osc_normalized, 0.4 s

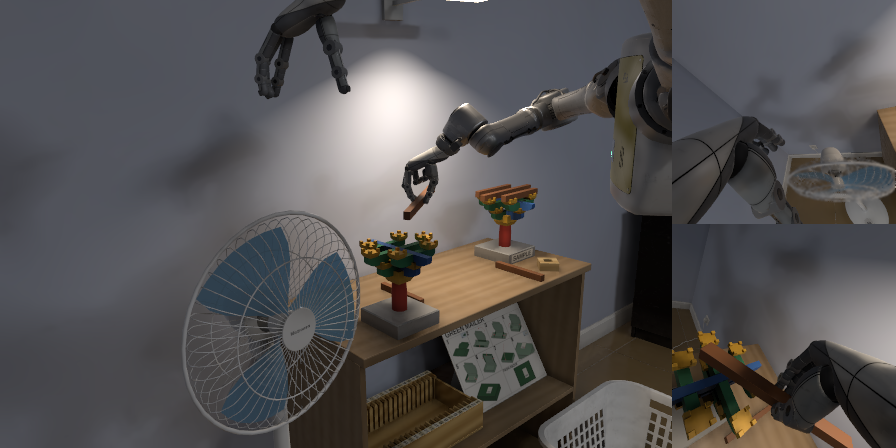R 552 -330 326, 5 -6 -100, 100 -6 6, 13, tips 16 34 134, 25 63 136, 7 63 135, -11 46 60. L 600 269 630, 0 0 -100, -100 0 0, 104, tips 9 10 133, 25 -112 135, 6 -113 135, -11 -113 131. Base. Camera 272 1029 629, 35 -90 -26, -94 -35 -5

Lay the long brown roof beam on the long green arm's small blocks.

[0.131, 0.325, -0.155, 0.059, 0.020, -0.455, 0.99, 0.000, 0.000, 0.000, 0.000, 0.000, 0.000, 0.000, 0.000, 0.000, 0.000, 0.000, 0.000, 0.000, 0.005, -0.001, 0.000, 0.000, 0.000, -1.00, 0.000, 0.000, 0.000, 0.000, 0.000, 0.000, 0.000, 0.000, 0.000, 0.000, 0.000, 0.000, 0.000, 0.000, 0.000]
